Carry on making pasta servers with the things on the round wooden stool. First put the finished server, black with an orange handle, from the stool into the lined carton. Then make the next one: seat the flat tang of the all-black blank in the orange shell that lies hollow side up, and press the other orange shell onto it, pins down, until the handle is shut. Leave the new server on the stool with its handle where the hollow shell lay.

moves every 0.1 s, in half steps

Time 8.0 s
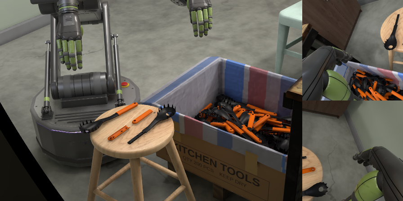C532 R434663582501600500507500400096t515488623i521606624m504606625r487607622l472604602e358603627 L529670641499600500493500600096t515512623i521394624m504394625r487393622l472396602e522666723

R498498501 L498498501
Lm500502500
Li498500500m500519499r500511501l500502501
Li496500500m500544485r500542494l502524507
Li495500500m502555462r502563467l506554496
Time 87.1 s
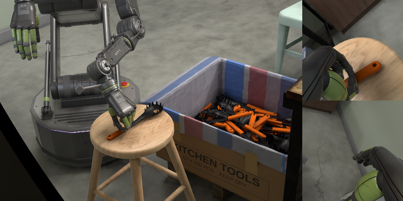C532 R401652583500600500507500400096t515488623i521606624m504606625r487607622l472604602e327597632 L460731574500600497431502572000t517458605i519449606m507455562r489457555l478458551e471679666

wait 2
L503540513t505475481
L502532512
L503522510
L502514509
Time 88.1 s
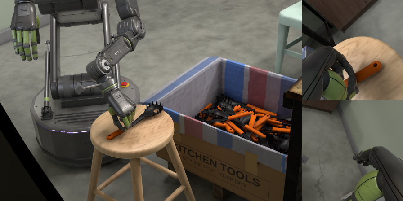C532 R402653582500600500508500400096t515488623i521606624m504606625r487607622l472604602e327597632 L461730575500600500430500572000t517458606i519449607m507455562r489457555l478458551e471679665

Lt504477482i505521483r500500501
Lt504478483i505520483m500500501
Ll501501501
Lt504479484i505520484m500500501
Lt504478483
Lt504479483i505519484
L499496498t503482485i504516486m500500501r500501501
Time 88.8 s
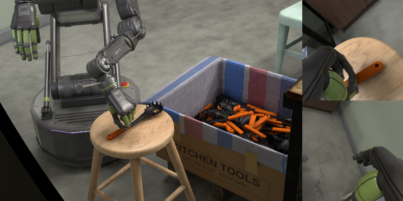C532 R402653582500600500508500400096t515488623i521606624m504606625r487607622l472604602e327597632 L461729575500600500430500572000t517458606i519449607m507455563r490457556l478459552e471679665

L495494497t502495493i502503494m500501504r500500502l500500502
L492494494t500512499i499486500r500500505l500501503
L489496491t499520501i498478502m500500506r500501505l501502506
L489498491t499519502i497480503m500500506l501501503
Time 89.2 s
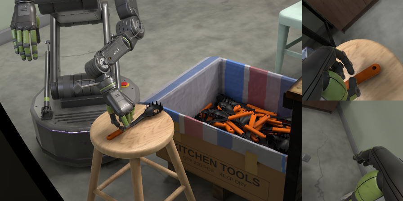C532 R402653582500600500507500400096t515488623i521606624m504606625r487607622l472604602e327597632 L459729573500600500430500572006t517467605i519438607m507456568r490458561l478460555e470678664

Lt499511501i497490501m500500506r500501502
L497498500r500500502l500500502
Li499501500l500500502
Lr500500502
Lt500499501l501500501
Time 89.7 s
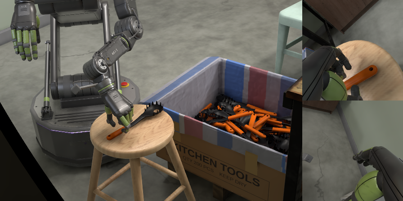C532 R402653582500600500507500400096t515488623i521606624m504606625r487607622l472604602e327597632 L458729573500600500430500572020t517478606i517429608m507456574r490459565l479460559e469677663

Lr500501501
Lt500499500
Li500501500r500501501l500500501
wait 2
L498506501500502500500
L496512501500504500500
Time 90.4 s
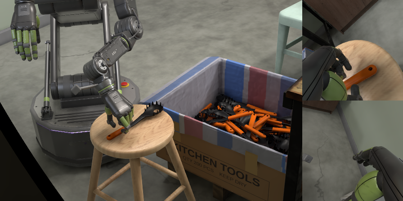C532 R402653582500600500507500400096t515488623i521606624m504606625r487607622l472604602e327597632 L458730573500600500431500573019t517477606i517430608m507456574r490460566l478461560e469678663

L496514501
L500512500
L500506500
hold
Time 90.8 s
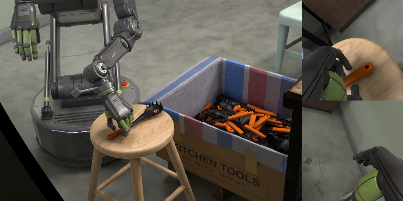C532 R402653582500600500507500400096t515488623i521606624m504606625r487607622l472604602e327597632 L458733572500600500432500573019t517477606i517430608m507456574r490460566l479461560e468678663

hold
L501498502
Lt501496500i501505500
hold
Lt501496500i501505500
Lt500497500i500505500
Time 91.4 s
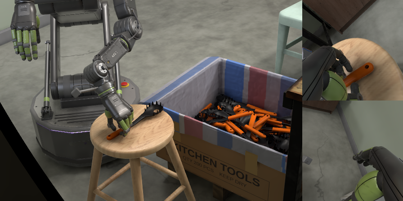C532 R402653582500600500507500400096t515488623i521606624m504606625r487607622l472604602e327597632 L458733572500600500432500573013t517473606i518434608m507456574r490460566l479461560e468678663

Li500505500
Lt500498500i500505500
Lt500497500i501505500
Lt500496500i501505500
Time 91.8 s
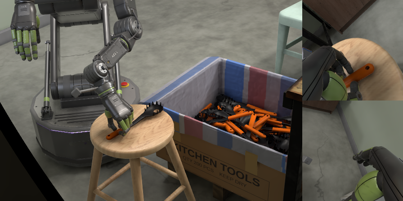C532 R402653582500600500507500400096t515488623i521606624m504606625r487607622l472604602e327597632 L458733572500600500432500573008t517471606i518440608m507456574r490460566l479461560e468678663

Lt500499500i500502499
Lt500497498i500504497m500500498r500500498l500500498
Li501504497m500500497r500500497l501500497
Lm500500497
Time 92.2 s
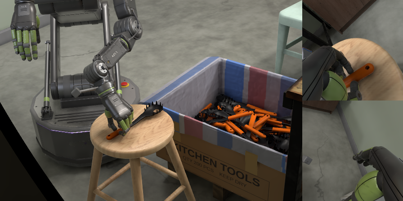C532 R402653582500600500507500400096t515488623i521606624m504606625r487607622l472604602e327597632 L458732572500600500432500573007t517470607i518439609m507456572r490460564l478461558e468678663

Lm500500497r500500497l501499497
hold
Lm500500497r500500497l500500498
Lm500500497r500500497l500500498
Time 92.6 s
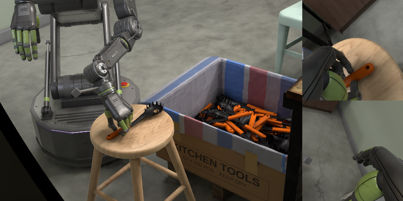C532 R402653582500600500507500400096t515488623i521606624m504606625r487607622l472604602e327597632 L458732572500600500432500573007t518470606i518439609m507456568r490460561l479460555e468678663

hold
Lm500500497r500499498l500499498
hold
hold
L498496501m500499499r500499499
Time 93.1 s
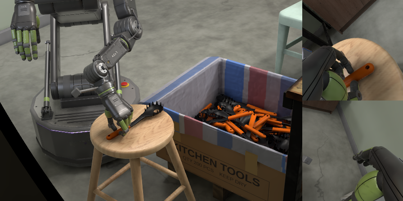C532 R402653582500600500508500400096t515488623i521606624m504606625r487607622l472604602e327597632 L458732572500600500432500573007t518470606i518439609m507456565r490459558l478459553e468678663

L498494501
L500492500
L501492502
L501490502
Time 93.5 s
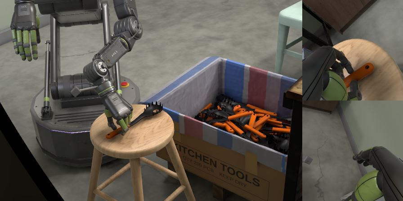C532 R402653582500600500507500400096t515488623i521606624m504606625r487607622l472604602e327597632 L458731573500600500432500573007t518469606i518439609m507455564r490458558l478459553e468678663

L501492502
L500494500
hold
hold
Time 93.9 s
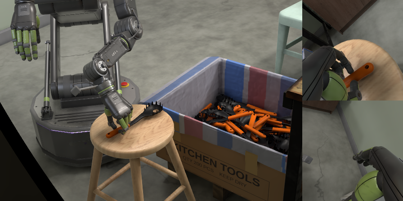C532 R402653582500600500507500400096t515488623i521606624m504606625r487607622l472604602e327597632 L458731572500600500432500573007t518469606i518439609m507455564r490458558l478459553e468678663

hold
L500500500
L500504500
L500504503
L500504503
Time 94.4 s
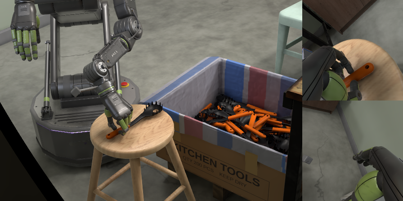C532 R402653582500600500507500400096t515488623i521606624m504606625r487607622l472604602e327597632 L458732572500600500432500573007t518469606i518439609m507455564r490458558l478459553e468678663

L501504502
hold
hold
hold
Lt500499500i500503499
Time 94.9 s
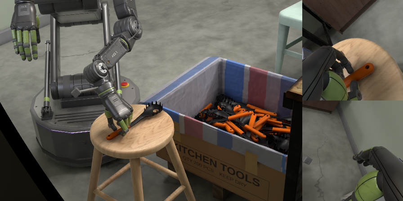C532 R402653582500600500507500400096t515488623i521606624m504606625r487607622l472604602e327597632 L458732572500600500432500573007t518469606i518439609m507455564r490458558l478459553e468678663

Lt501500500i500501500
Lt500502500i500498500
Lt500505500i500496500
hold
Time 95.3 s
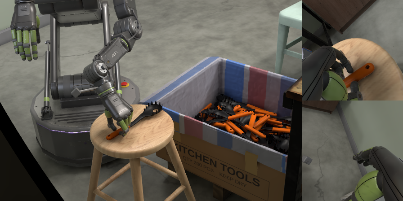C532 R402653582500600500507500400096t515488623i521606624m504606625r487607622l472604602e327597632 L458732572500600500432500573012t518472606i518436609m507455564r490458558l478459553e468678663

Lt500501500i500496500m500501502r500500502l500500502
Li499498499m500501505r500502503l500500503
Lm500500506r500501506l500500503
Lm500500506l501502503
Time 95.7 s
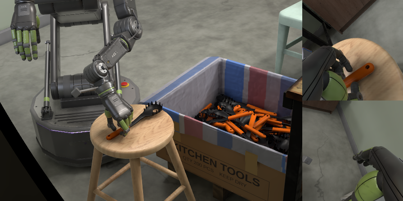C532 R402653582500600500507500400096t515488623i521606624m504606625r487607622l472604602e327597632 L458732572500600500432500573013t518472606i517434608m507456569r490460562l478459556e468678663

Lt499500500m500500505r500500504l501502503
Ll501501503
Lr500500502l500500502
Lm500500501
L500496500l500500501
hold
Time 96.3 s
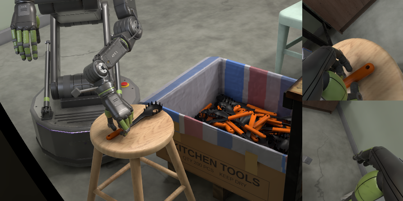C532 R402653582500600500507500400096t515488623i521606624m504606625r487607622l472604602e327597632 L458732572500600500432500573013t517472606i517434608m507456574r490460566l479461559e468678663

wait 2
L500496503t501495500i501505500
hold
Lt500496500i500505500
Lt500498500i501505500
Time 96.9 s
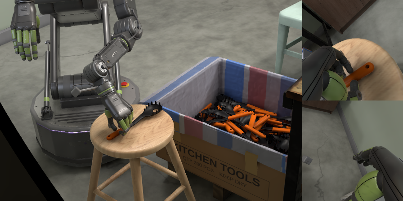C532 R402653582500600500507500400096t515488623i521606624m504606625r487607622l472604602e327597632 L458732572500600500432500573007t518469607i518438608m507456574r490460566l479461559e468678663

Lt500502499i500502499
Lt500499498i501504497m500500498r500500498l500500498
Lt500498498m500500497r500500497l501500497
Lt500495499i500503499m500500497
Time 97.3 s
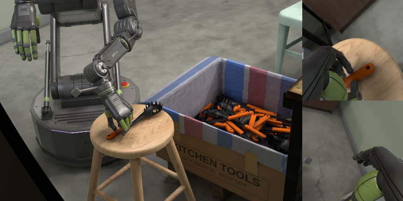C532 R402653582500600500507500400096t515488623i521606624m504606625r487607622l472604602e327597632 L458732573500600500432500573007t518470606i518439607m507456572r490460564l479461558e468678663

Lm500500497r500500497l501499497
L500498500i501504499m500500497r500500497
Lt500497498m500500497l500500498
Li501505498m500500497r500500497l500500498
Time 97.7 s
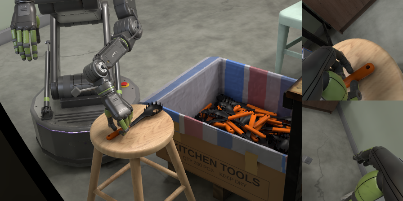C532 R402653582500600500507500400096t515488623i521606624m504606625r487607622l472604602e327597632 L458732572500600500432500573007t518469607i518438608m507456568r490460561l479460555e468678663

hold
Lm500500497r500499498l500499498
hold
hold
L501496502m500499499r499499499
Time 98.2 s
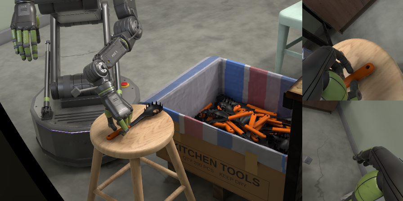C532 R402653582500600500507500400096t515488623i521606624m504606625r487607622l472604602e327597632 L458732572500600500432500573007t518469606i518438608m507456565r491459558l479459552e468678663

L501494502
L500492500
L498492501
hold
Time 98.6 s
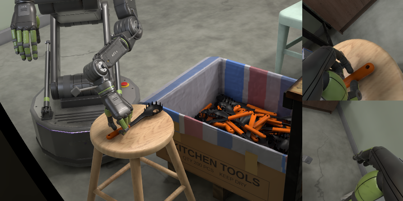C532 R402653582500600500507500400096t515488623i521606624m504606625r487607622l472604602e327597632 L458731572500600500432500573007t518469606i518438608m507455564r490458558l479459552e468678663

hold
hold
L500500500
L500502500
L500502500
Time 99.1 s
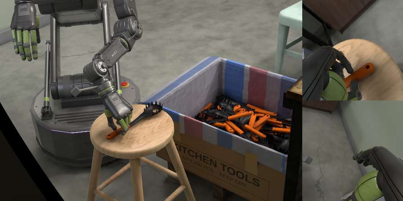C532 R402653582500600500507500400096t515488623i521606624m504606625r487607622l472604602e327597632 L458732572500600500432500573007t518469607i518438608m507455564r490458558l479459552e468678663

L501502502
hold
hold
Lt500498499i500504498
Lt500499500i500501500
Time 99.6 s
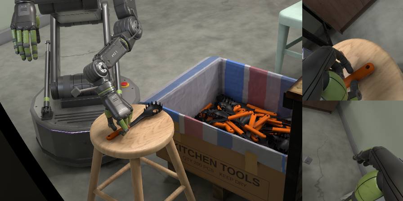C532 R402653582500600500507500400096t515488623i521606624m504606625r487607622l472604602e327597632 L458732572500600500432500573007t518469607i518438608m507455564r490458558l479459552e468678663

Lt500501500i500499500
Lt500504501i500497500
Lt500506501i500494500
Lt499507501i499492500m500501504r500500502l500501503
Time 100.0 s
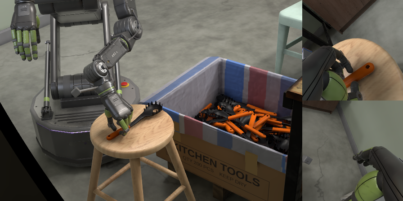C532 R402653582500600500507500400096t515488623i521606624m504606625r487607622l472604602e327597632 L458732572500600500432500573012t518472607i518435608m507455564r490458558l479459552e468678663

Lt499504499m500501507l500501504
Li499497499m500501507r500501506l500501503
Lm499500506
Lr500501505l500500502
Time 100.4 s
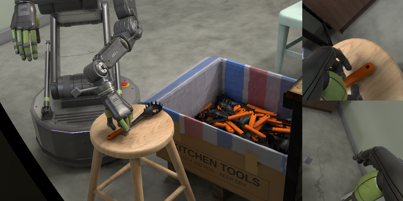C532 R402653582500600500508500400096t515488623i521606624m504606625r487607622l472604602e327597632 L458732572500600500432500573018t517476606i517430608m506456572r490459563l478460556e468678663

Lr500500502
Lm500500501r500500502
Ll501500502
hold
L498496501
L498488501l500501501e509496498
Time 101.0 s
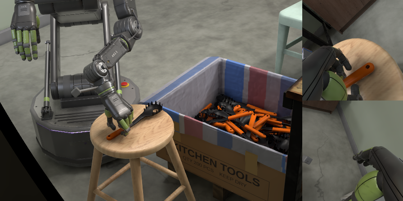C532 R402653582500600500507500400096t515488623i521606624m504606625r487607622l472604602e327597632 L458732572500600500432500573018t517476606i517430607m506456574r490460566l479460559e468678663

L498480504
L495478519
L488482542
L482490559
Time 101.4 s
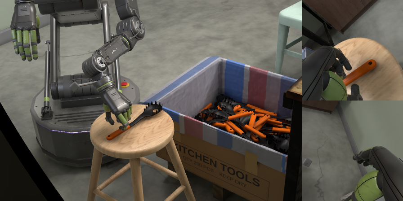C532 R402653582500600500508500400096t515488623i521606624m504606625r487607622l472604602e327597632 L456728577500600500432500573018t517476606i517430607m506456574r490460566l478461560e471680666

L478496571
L475498573
L477500569
L482500557
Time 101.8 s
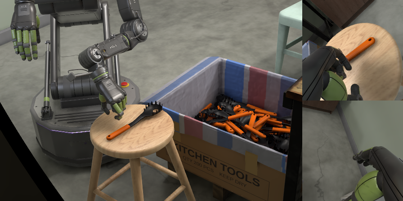C532 R402653582500600500507500400096t515488623i521606624m504606625r487607622l472604602e327597632 L451728592500600500432500573018t517476606i517430607m506456574r490460566l478461560e473687678

L487500540
L494498521
hold
hold
hold
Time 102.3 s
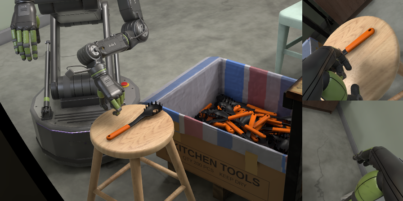C532 R402653582500600500507500400096t515488623i521606624m504606625r487607622l472604602e327597632 L450728598500600500432500573018t517476606i517430607m506456574r490460566l478461560e473688682

L502484496500502497500
L505470493502502493500
L504476492503504482500e499488474
L501488492504506471500e494486471
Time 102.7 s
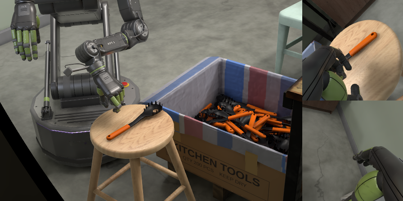C532 R402653582500600500508500400096t515488623i521606624m504606625r487607622l472604602e327597632 L451724596507600501433504574018t517476606i517430607m506456574r490460566l478461560e473687678

L502492490504506468500
L505490488504506468500
L508492488503506466500
L507492489500506466500
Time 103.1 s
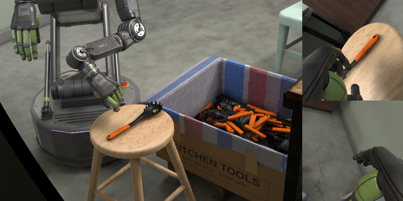C532 R402653582500600500507500400096t515488623i521606624m504606625r487607622l472604602e327597632 L453723594532595503439518578018t517476606i517430607m506456574r490460566l478461560e470684672

L505492488500508466500
L507492486499508467500
L508494488497506466500
L507494489497506466500
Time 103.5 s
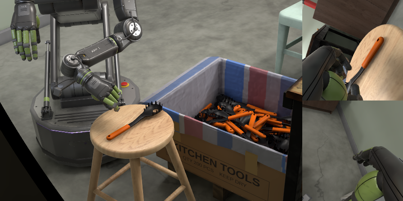C532 R402653582500600500508500400096t515488623i521606624m504606625r487607622l472604602e327597632 L455721591556583500450533580018t517476606i517430607m506456574r490460566l478461560e467682669

L507494489496506467500
L507494489494506468500
L507494489493508467500
L509496489493508467500
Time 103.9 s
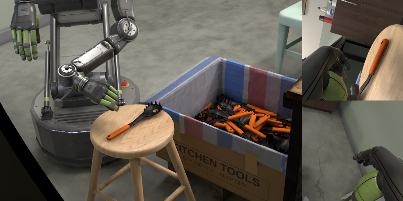C532 R401653582500600500507500400096t515488623i521606624m504606625r487607622l472604602e327597632 L457719588575566494465547581018t517476606i517430607m506456574r490460566l478461560e464680666

L509496489491506468500
L507496489491506471500
L506496492492506475500
L506496495494504484500
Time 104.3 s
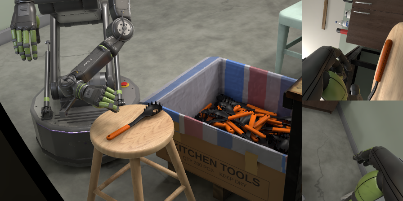C532 R401653582500600500507500400096t515488623i521606624m504606625r487607622l472604602e327597632 L460718585587547487480558579018t517476606i517430607m506456574r490460566l478461560e460679665

L503496497498502491500
hold
hold
L500500497502498509500t501495500i501505500
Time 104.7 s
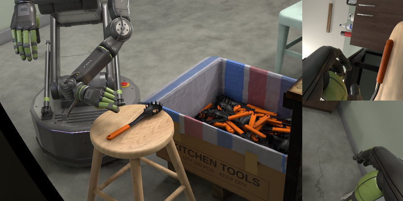C532 R401653582500600500507500400096t515488623i521606624m504606625r487607622l472604602e327597632 L460718584589544485483560578018t517476606i517430607m506456574r490460566l478461560e459679664

L499500493505496519500
L497500487506494526500
L496500485507494530500t500498500i500502500e506488485
L496500483507494533500t499500500i499500500e508488485
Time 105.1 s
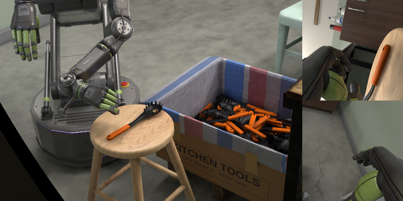C532 R401653582500600500507500400096t515488623i521606624m504606625r487607622l472604602e327597632 L459719582580560491470552580011t518471606i518434608m506456574r490460566l478461560e460677662

L499500483507492533500t499501499i500503499m500500499r500500499l501499499
L497502484506492535500t500499500i500501500m500500501r500501500l501500500
L496502485506494535500t500499499i500502499m500500499r500500499l501500499
L498502486503494534500t501500500i500500501m500500501r500500501l500500501
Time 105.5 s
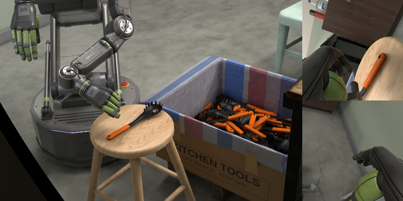C532 R401653582500600500507500400096t515488623i521606624m504606625r487607622l472604602e327597632 L458721578562578499454538580010t517471606i518436607m506457574r490460566l479461559e461676660

L498502486503492534500t501500500
L500502484503492534500t500500501
L497502484500494534500
L498502486497494534500r500500499
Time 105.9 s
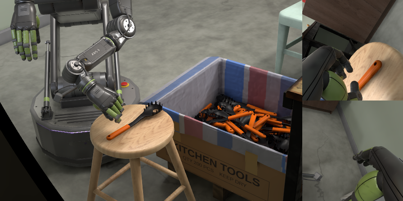C532 R401653582500600500507500400096t515488623i521606624m504606625r487607622l472604602e327597632 L456722575540592503442523578010t518471607i518435608m506457574r490460567l479461560e462675659

L501504486497492534500
L501504486497492534500
L500504487496494532500
L499504490494494534500
